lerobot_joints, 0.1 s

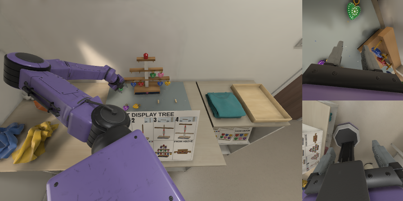R joints 170 35 35 119 -8 -91 72, 385 -177 391, 0 0 -100, 0 -100 0, 94. L joints 59 127 81 107 87 34 72, 243 674 97, 34 19 -92, 91 17 37, 46. Torso joints 800. Base. Head 57 52. Camera 91 63 710, 34 52 -78, 84 -54 0
{"right_j1.pos": 169.7, "right_j2.pos": 35.1, "right_j3.pos": 34.9, "right_j4.pos": 118.7, "right_j5.pos": -8.5, "right_j6.pos": -91.3, "right_j7.pos": 71.9, "right_grip.pos": 100, "left_j1.pos": 58.6, "left_j2.pos": 126.5, "left_j3.pos": 81.2, "left_j4.pos": 106.9, "left_j5.pos": 87.0, "left_j6.pos": 34.3, "left_j7.pos": 72.2, "left_grip.pos": 49, "t1.pos": 800.0, "forward.pos": 0.0, "left.pos": 0.0, "turn_left.pos": 0.0, "pan.pos": 57.3, "tilt.pos": 51.5}

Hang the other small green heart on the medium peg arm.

{"right_j1.pos": 169.6, "right_j2.pos": 35.0, "right_j3.pos": 34.9, "right_j4.pos": 118.6, "right_j5.pos": -8.5, "right_j6.pos": -91.3, "right_j7.pos": 71.9, "right_grip.pos": 100, "left_j1.pos": 62.1, "left_j2.pos": 120.2, "left_j3.pos": 81.5, "left_j4.pos": 90.1, "left_j5.pos": 101.8, "left_j6.pos": 51.3, "left_j7.pos": 58.6, "left_grip.pos": 49, "t1.pos": 800.0, "forward.pos": 0.0, "left.pos": 0.0, "turn_left.pos": 0.0, "pan.pos": 57.3, "tilt.pos": 51.5}
